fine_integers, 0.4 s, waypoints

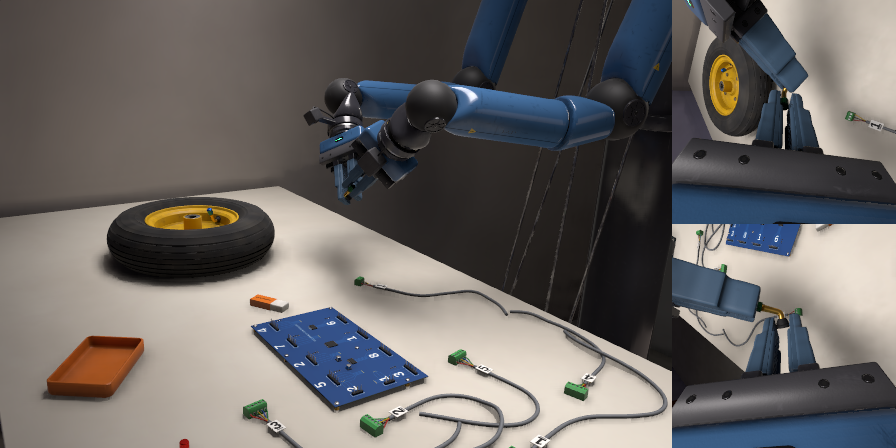R 551 -32 947, 21 68 -70, 62 -65 -44, 14. L 559 6 974, 21 -70 -68, -47 53 -70, 10. Base. Camera 992 959 1222, -37 -88 -29, -92 38 2
55089,-3243,94717,-23181,-7247,-5750,1444,55929,646,97373,8473,-27471,12562,1031,0,0,0

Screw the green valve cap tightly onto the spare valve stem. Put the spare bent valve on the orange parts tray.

55077,-3274,94726,-23176,-7246,-5755,0,55945,648,97434,8764,-27315,12610,731,-11,5,1
